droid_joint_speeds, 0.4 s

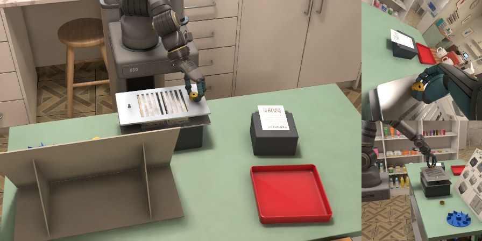R joints 22 9 30 123 29 17 -48, 473 95 919, 0 -2 -100, 88 48 -1, 20, tips 13 23 104, 21 55 106, 5 55 105. Torso joints 511. Base. Camera 1562 -179 1748, -75 16 -64, 21 98 0

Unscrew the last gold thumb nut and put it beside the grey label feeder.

[0.35, 0.78, 0.35, -0.83, -0.52, 1.27, -1.42, 0.94, 0.000, 0.000, 0.000, 0.000, 0.000, 0.000, 0.000, 0.000, 0.000, 0.000, 0.000, 0.000, 0.000]
